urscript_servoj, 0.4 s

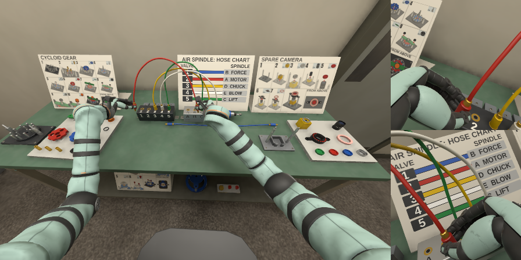R joints 51 11 -30 90 19 -76 130, 645 17 134, 51 69 -52, 79 -61 -3, 10, tips 11 26 105, 17 49 105, 3 49 105. L joints 33 25 18 94 56 -73 75, 640 329 133, 53 -68 -51, -78 -62 2, 10, tips 13 -27 104, 18 -50 105, 4 -50 105. Torso joints 241. Base. Camera 145 6 515, 67 3 -74, 5 -100 0
servoj([0.8961, 0.1948, -0.5199, 1.5677, 0.3266, -1.3281, 2.2775]) # right
rq_move(223) # right
set_thumb([0.011, 0.026, 0.105]) # right
set_index([0.017, 0.049, 0.105]) # right
set_middle([0.003, 0.049, 0.105]) # right
servoj([0.5774, 0.4276, 0.3062, 1.6451, 0.9831, -1.2655, 1.3113]) # left
rq_move(223) # left
set_thumb([0.013, -0.027, 0.104]) # left
set_index([0.018, -0.050, 0.105]) # left
set_middle([0.004, -0.050, 0.105]) # left
set_torso([0.241])
set_base([0.000, 0.000, 0.0000])

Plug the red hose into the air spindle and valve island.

servoj([1.0397, 0.0281, -0.5865, 1.1811, -0.0947, -1.1378, 2.6808]) # right
rq_move(255) # right
set_thumb([0.014, 0.046, 0.098]) # right
set_index([0.016, 0.036, 0.100]) # right
set_middle([0.003, 0.042, 0.102]) # right
servoj([0.6447, 0.2376, 0.3054, 1.5440, 0.6041, -0.9492, 1.3974]) # left
rq_move(255) # left
set_thumb([0.015, -0.044, 0.098]) # left
set_index([0.017, -0.039, 0.101]) # left
set_middle([0.004, -0.043, 0.102]) # left
set_base([0.000, 0.000, -0.0005])
